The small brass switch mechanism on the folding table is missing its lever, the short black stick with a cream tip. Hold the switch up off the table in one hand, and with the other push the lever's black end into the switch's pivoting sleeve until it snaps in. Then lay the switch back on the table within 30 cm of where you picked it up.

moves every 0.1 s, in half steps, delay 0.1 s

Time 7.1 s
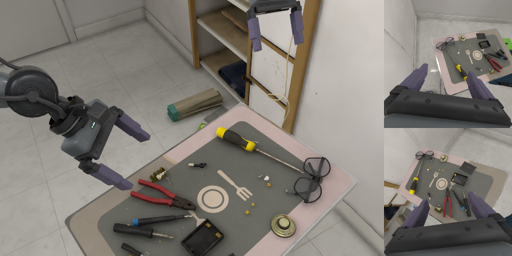C546 R464619344557582498478513403094e348546346 L542610418512577438403495476094e555490492

R494504499487484500500
R494504499488486501500
R494504499491488500500
R498502499494492499500
R498500499496496500500e498502504
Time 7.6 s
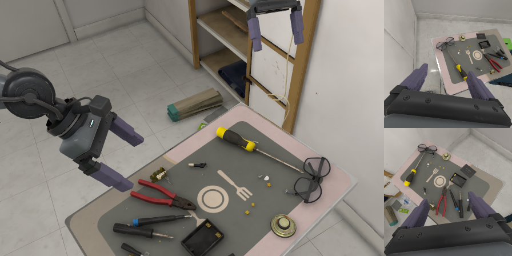C546 R462620344557582497492501400094e347544344 L542610418512578438403496476094e555490492

Re499504506
R499500502500498500500
hold
hold
hold
R500502500 L500502500
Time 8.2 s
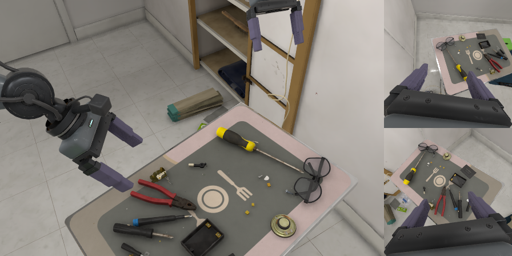C546 R462620344557582497494500400094e347544345 L542610418512578438403496476094e555490492

R500512500e502512501 L500510500e500510500
R500526500e500528500 L500526500e501526498
R500540500e500540500 L499540502e500540500
R500550500e502544501 L500550500e495550506
R500550500e504544502 L500552500e494554508
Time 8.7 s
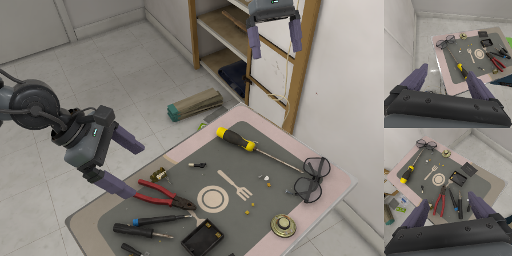C546 R462627344557582497494500400094e347550345 L542617418512577438403496476094e555496492

R500546500e502544501 L500548500e496548503
R500542500e500542500 L500542500e500542500
R500540500e500542500 L500540500e501540498
R500540500e500542500 L500540500e502538496
R500540500e500540500 L500538500e504538497
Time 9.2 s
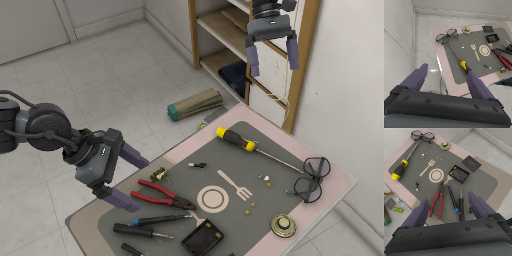C546 R462640344557582497495500400094e347562345 L542630418512578438403495476094e554509493

R500532500e499538497 L501530498e505530494
R500516500e497526496 L500518500e508516493
hold
L500500500
hold
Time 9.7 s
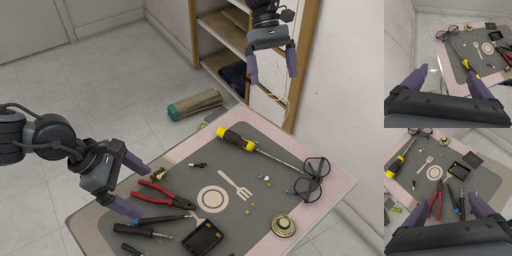C546 R462645344557582497494500400094e346569345 L542635418512578438403496476094e555515491

hold
L496502498500502500460
L481506489500508500460
L462512478501518498460
L441518466501528498500
